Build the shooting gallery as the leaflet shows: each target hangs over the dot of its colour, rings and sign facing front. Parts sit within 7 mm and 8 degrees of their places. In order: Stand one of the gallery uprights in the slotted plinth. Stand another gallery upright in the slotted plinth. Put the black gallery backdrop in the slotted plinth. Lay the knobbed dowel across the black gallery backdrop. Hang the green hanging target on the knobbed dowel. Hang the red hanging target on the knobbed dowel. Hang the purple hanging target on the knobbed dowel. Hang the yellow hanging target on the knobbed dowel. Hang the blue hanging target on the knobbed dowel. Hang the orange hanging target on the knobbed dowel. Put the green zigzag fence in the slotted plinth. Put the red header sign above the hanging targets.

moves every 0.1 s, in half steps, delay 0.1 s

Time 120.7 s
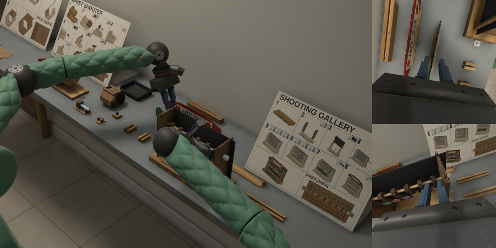C536 R528737546563556555566500425017e568726416 L495760637528593475433500426024e361717606

R481466451500498500500 L506526490
R509476443500496500500 L509526491
R535486434500494500500 L509526491
R556490423498494501500e507510381 L507524492
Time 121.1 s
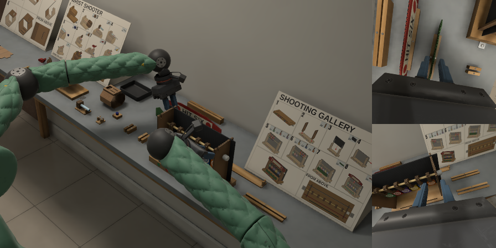C536 R527732535561556556567500426032e568724409 L498767636528593475433500426024e362720606

R563492414498492501500e499506365 L505518493500498500476
R563490414501492502500
R563490414499492503500 L499502498
R554490426498494501500
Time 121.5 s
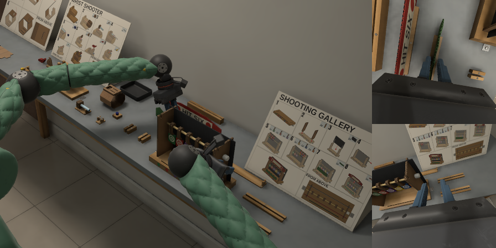C536 R540730517558557559571500430032e568725380 L499770635528593475433500426007e363723606

R546492437500494500500
R530494459500496500500
R516494475e492500468
R506496490
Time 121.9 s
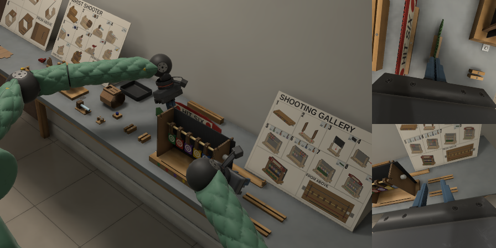C536 R549729506555557561574500433032e564727359 L499770635528593475433500426002e363723606

hold
L497498499499500498500
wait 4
R496496500
hold
R496496502
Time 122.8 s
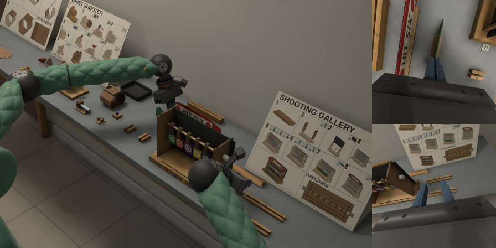C536 R550729505555557561574500433032e563727357 L499770635528593475433500426002e363723606

hold
hold
hold
L497488499
L496478500
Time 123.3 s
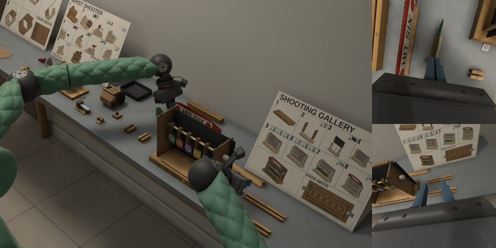C536 R550729505555557561574500433032e563727358 L499770635528593475433500426002e363723606

L485462497
L470452491502500499500
L448442482504500498500
L431442473504500495500
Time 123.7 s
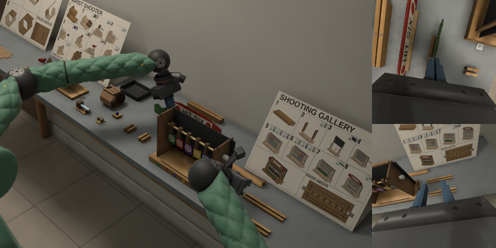C536 R550729505555557561574500433032e563727358 L496764634528593475433500426002e360720607

L422454460504500495500e421486505
L419466445504500495500e420488504
L422482430503502496500e419494500
L425494422503502496500
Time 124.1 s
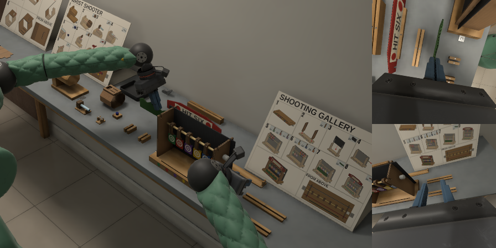C536 R550729505555557561574500433032e563727357 L481754626532593479433506426002e341716608

L427498421503500496500
L427498421503500496500
L427498421504500495500
L428500420e431504489
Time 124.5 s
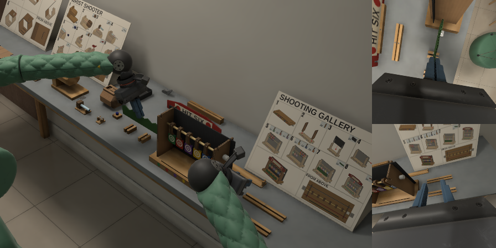C536 R550729505555557561574500433032e563727357 L466754609534592482433510426002e321716606

L444500416504500498500e450500490
L465498412503502496500e469500494
R499498498 L502500413503502496500e510496502
L535500416
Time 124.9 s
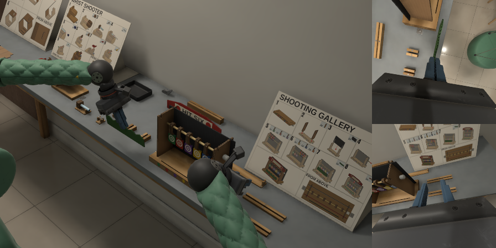C536 R550729505555557561574500433032e563727358 L454754592537592485434515427002e308716604

L560500421502500499500
L573500429
L579500431502500499500e599486511
L579500431e601486508
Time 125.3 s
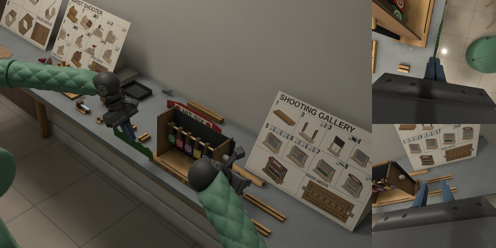C536 R550729505555557561574500433032e563727358 L466754575538592486434516427002e321713606

L580498428503500496500e606488503
L581498430e604488499
L580500437
L578504450501500497500
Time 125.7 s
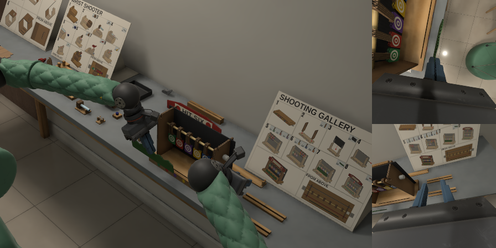C536 R550729505555557561574500433032e563727358 L483755561538591487434518427002e342709607

L574510472
L569516493
L559520509
L546522514
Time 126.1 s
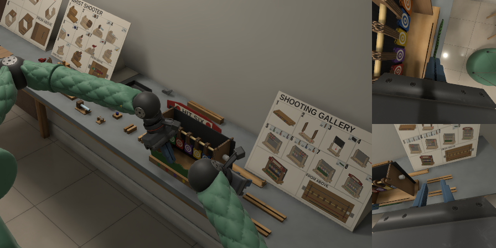C536 R550729505555557561574500433032e564727358 L500758554539591487434518427002e360709605

L526522511
L509518504
L501510502
Le506498499
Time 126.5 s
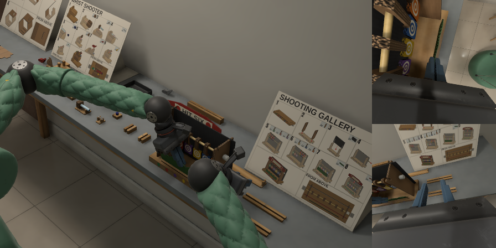C536 R550729505555557561574500433032e564727358 L507763556539591488434518427002e366712605

hold
hold
hold
L496502500502500499500
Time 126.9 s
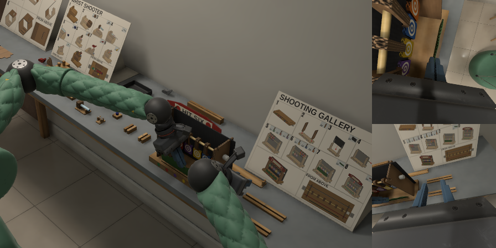C536 R550729505555557561574500433032e563727358 L507763556540591488434519427002e366711605

L494506501
L496506500
L497504499
L496502497
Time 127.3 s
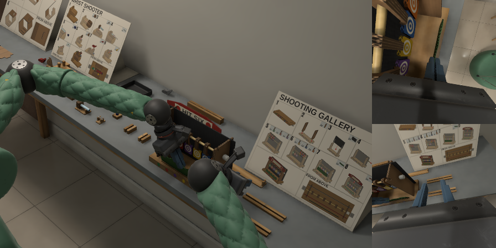C536 R550729505555557561574500433032e564727358 L507765556540591488434520427002e366712605

L493500495
L492502493
L492502493
hold
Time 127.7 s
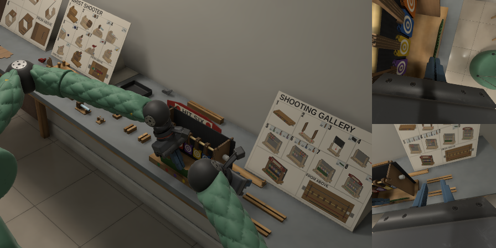C536 R550729505555557561574500433032e564727358 L506765556540591489434520427002e365712605

hold
L494500497499500503508
L496500497
L498500501
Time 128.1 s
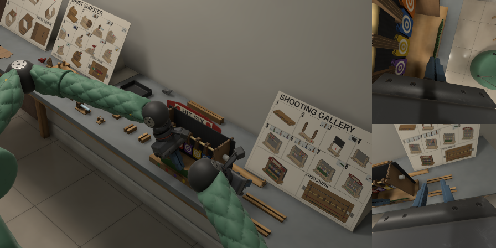C536 R550729505555557561574500433032e564727358 L506765556540591489434521428002e365712605

L502500504502500499500
L504500507504500495500
L506500508505500493500
L506502508507500492500
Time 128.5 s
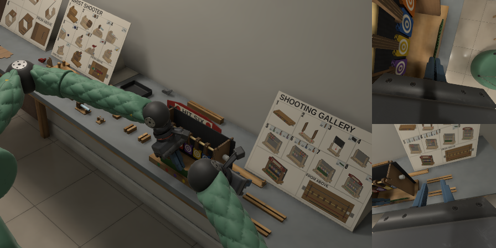C536 R550729505555557561574500433032e564727358 L506766556541591490434521428003e365712605

L504504507508500494508
L504508507506500494500
L503510505504500495500
L499510503503500496508
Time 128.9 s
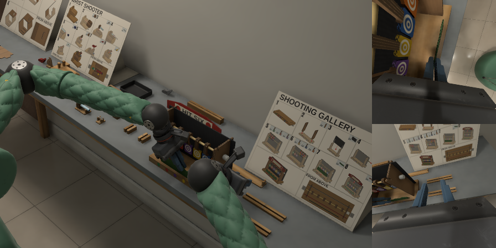C536 R550729505555557561574500433032e564727358 L507767557543590493435526429005e365713605

L498508501
hold
hold
L497498499500500500500
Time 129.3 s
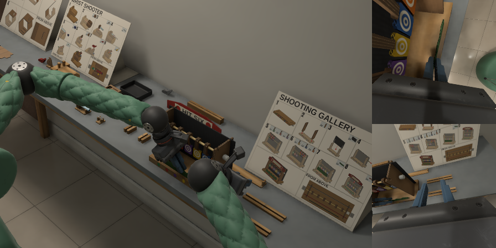C536 R550729505555557561574500433032e564727358 L507769557544589494435527429005e365714605

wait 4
L497496499500500500500
hold
hold
hold
L497496499502500499515
hold
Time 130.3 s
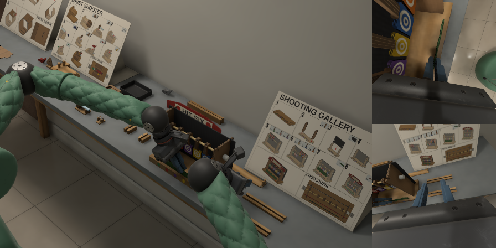C536 R550729505555557561574500433032e564727358 L507769557544590493435526428005e365714605

hold
hold
L496496502500500500504
L495488503501500497500
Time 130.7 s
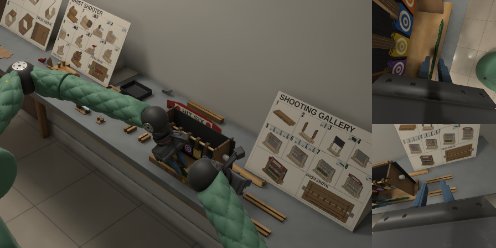C536 R550729505555557561574500433032e564727358 L507769557544590494435527428020e365713605

L488476504
L477456503
L463436504
L446420501
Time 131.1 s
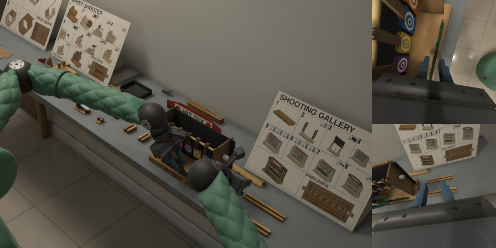C536 R550729505555557561574500433032e564727358 L505764558545589494436528429024e362712605

L435414501e448466500
L426416501e439468500
L422424507e430474501
L420440524497502499500
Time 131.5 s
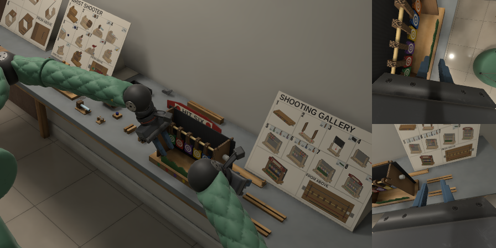C536 R550729505555557561574500433032e563727358 L493747558545589495436528428024e349704606

L422456546494502501500
L425472567491502500500
L431484579490502498500e419530500
L439492586488500499500e429532499
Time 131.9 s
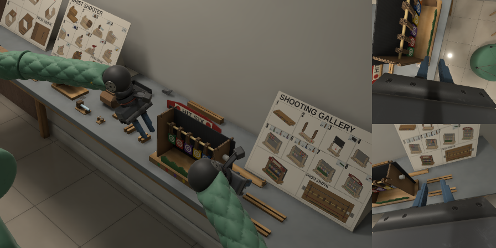C536 R550729505555557561574500433032e564727358 L476738567545589491435526428024e331705606

L450494590488500499500e443532499
L471500599487502498500e469534501
L499506600487502498500e496532505
L532514594486502499500e537530510
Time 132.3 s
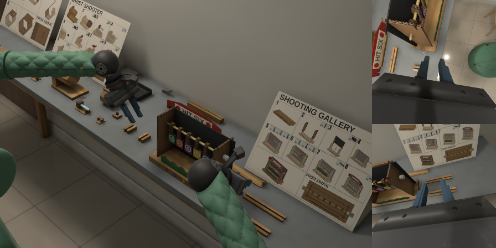C536 R550729505555557561574500433032e563727357 L467737586547587483435520427024e317711605

L556516584487502498500e563524512
L572520575487500498500
L577518568489500497500
L578518565489500497500
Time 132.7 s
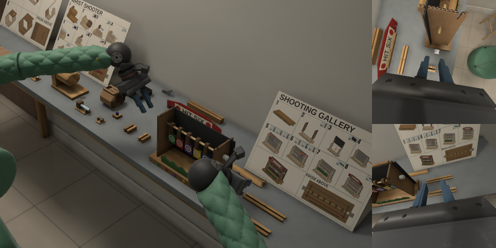C536 R550729505555557561574500433032e563727358 L477741605547584473434513426024e327716607

L578516567489500497500
L578520567490500498500e604522499
L578518567490502498500e610522494
L577518568489502497500e617522490
